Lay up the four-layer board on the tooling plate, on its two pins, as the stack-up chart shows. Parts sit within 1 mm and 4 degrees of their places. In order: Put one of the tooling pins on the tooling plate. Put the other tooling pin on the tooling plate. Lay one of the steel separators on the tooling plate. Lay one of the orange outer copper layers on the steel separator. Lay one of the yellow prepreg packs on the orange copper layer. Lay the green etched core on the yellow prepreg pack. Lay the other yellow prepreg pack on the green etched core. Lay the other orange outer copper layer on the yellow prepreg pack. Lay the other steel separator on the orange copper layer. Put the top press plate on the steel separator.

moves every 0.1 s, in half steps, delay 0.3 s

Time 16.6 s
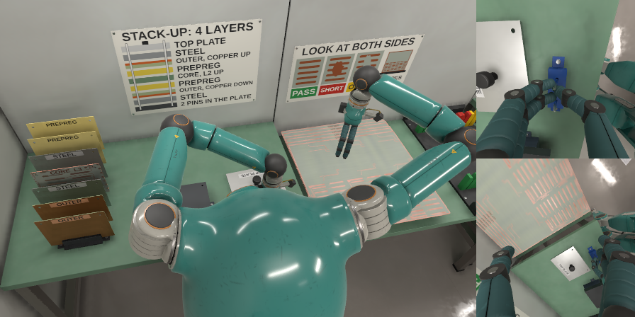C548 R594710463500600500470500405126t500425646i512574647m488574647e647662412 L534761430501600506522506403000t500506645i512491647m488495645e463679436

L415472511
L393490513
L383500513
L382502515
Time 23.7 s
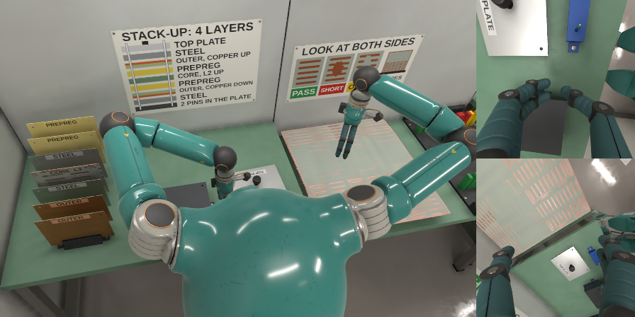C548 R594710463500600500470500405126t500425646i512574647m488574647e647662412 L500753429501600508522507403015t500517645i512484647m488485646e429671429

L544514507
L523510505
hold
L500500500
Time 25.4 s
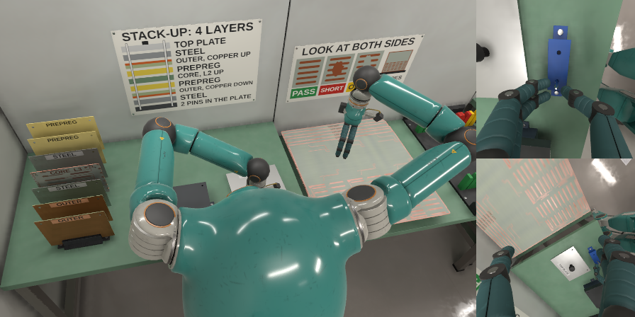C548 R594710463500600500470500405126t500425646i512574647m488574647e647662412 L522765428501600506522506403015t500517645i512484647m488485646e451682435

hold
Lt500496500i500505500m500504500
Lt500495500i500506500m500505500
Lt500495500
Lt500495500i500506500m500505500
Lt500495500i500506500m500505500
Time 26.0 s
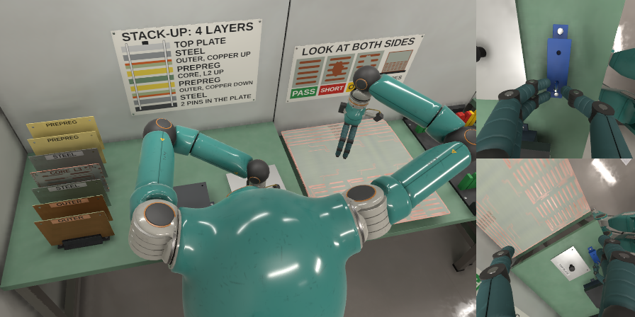C548 R594710463500600500470500405126t500425646i512574647m488574647e647662412 L522766428501600506522506403014t500516645i512485647m488485647e451683435

Lt500495500i500506500m500505500
Lt500499500i500502499m500502500
Lt500497498i500504498m500501499
L500498500t500495497i500505497m500502498
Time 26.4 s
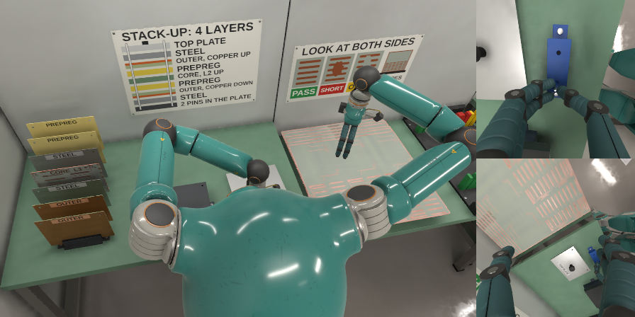C548 R594710463500600500470500405126t500425646i512574647m488574647e647662412 L522766428501600506522506403001t500510646i512492647m488491647e451683435

L500486500
L500474500t500495498i500506497m500502499
L498466499i500506498
L493462502
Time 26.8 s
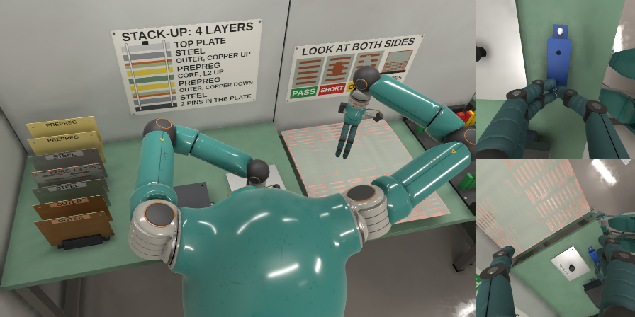C548 R594710463500600500470500405126t500425646i512574647m488574647e647662412 L522766428501600506522506403000t500508645i512492647m488494646e451683435

L477452514
L457448524
L429464540
L404488552
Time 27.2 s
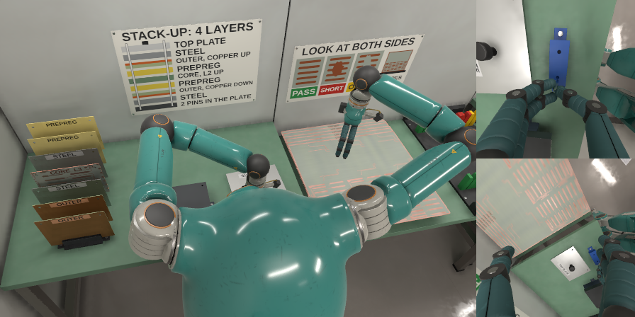C548 R594710463500600500470500405126t500425646i512574647m488574647e647662412 L521759428502600507522506403000t500507645i512492647m488496645e449678435

L392502558
L389504559
L391504560499500502500
L397504556e433486458
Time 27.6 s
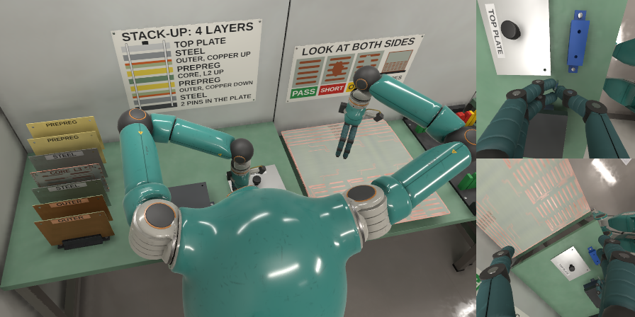C548 R594710463500600500470500405126t500425646i512574647m488574647e647662412 L506751436502600507522506403000t500507645i512492647m488496645e434672431

L417504543
L445502529
L472500514
hold
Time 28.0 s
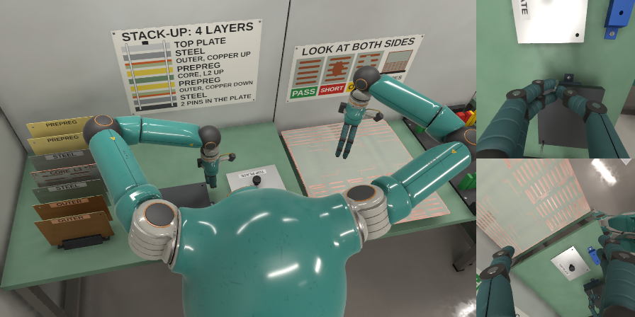C548 R594710463500600500470500405126t500425646i512574647m488574647e647662412 L483752449501600506522506403000t500507645i512492647m488496645e415669421

L501500503
hold
L500500500i500507497
hold
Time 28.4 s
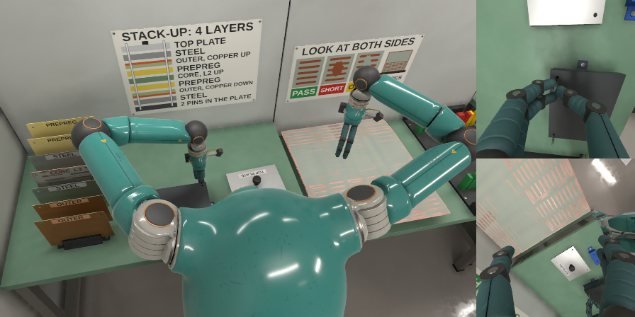C548 R594710463500600500470500405126t500425646i512574647m488574647e647662412 L475752453501600506522506403000t500507645i512492647m488496645e411669418

hold
hold
L500502500503500499500
L501508498505500497500
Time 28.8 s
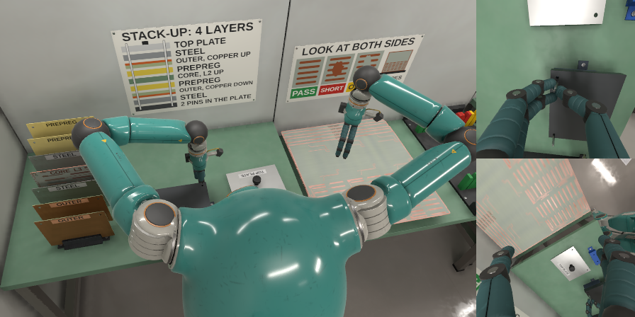C548 R594710463500600500470500405126t500425646i512574647m488574647e647662412 L475752453501600507522506403000t500507645i512492647m488496645e411669418

L501512496508500496500
L501512496508500496500
L501510498507502498500
L499510497504500499500
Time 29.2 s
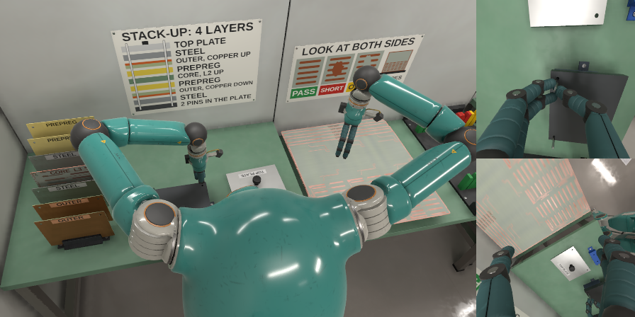C548 R594710463500600500470500405126t500425646i512574647m488574647e647662412 L475753453502600509522508403000t500507645i512492647m488496645e411669418

L498512499503500499500
L500512500
L500510500
L500510500
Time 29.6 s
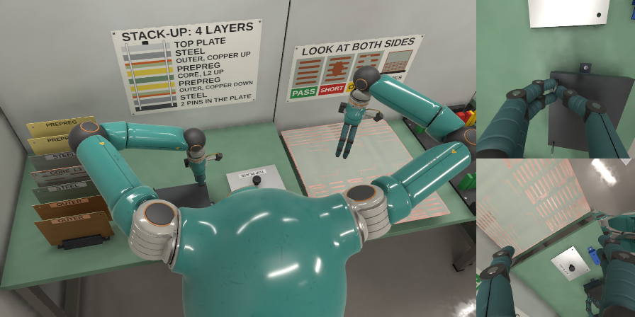C548 R594710463500600500470500405126t500425646i512574647m488574647e647662412 L475756453504599513522512403000t500507645i512492647m488496645e409671417

L500512500
L500512500
hold
hold
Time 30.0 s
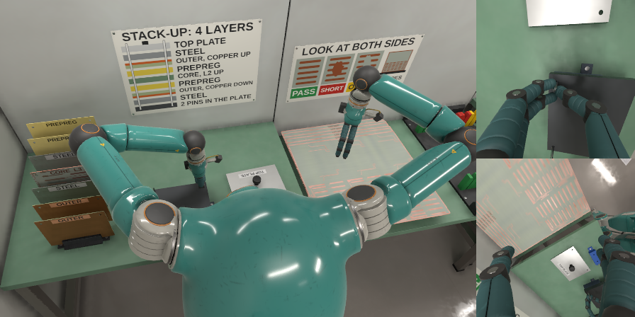C548 R594710463500600500470500405126t500425646i512574647m488574647e647662412 L475758453504599514521512403000t500507645i512492647m488496645e409672417

hold
R481504494499496502500 L500500500t500498499i500504498
R457508489501492503500 Lt500499500i500501500
R433512481501488504500 L500502500t500502500i500498500m500498500
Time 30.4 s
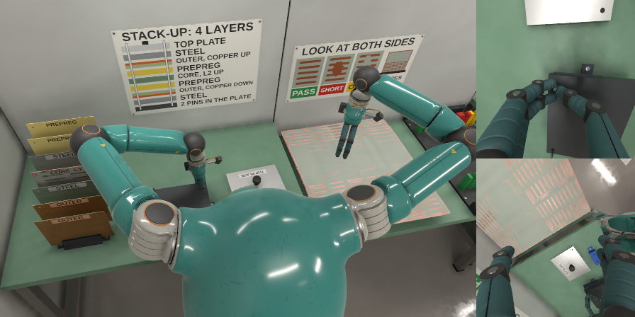C548 R594710463500600500470500405126t500425646i512574647m488574647e647662412 L475759453504599514522512403000t500507645i512492647m488496645e409673417

R414516475500484506500 Lt500503500i500497500m500497500
R402518471500480506500e465518550 L500502500t500504499i500496499m500495500
R400518473500480506500 L500500500t500506500i500494500m500494501
R400518473500480508500 L500488500i500495500m500494502
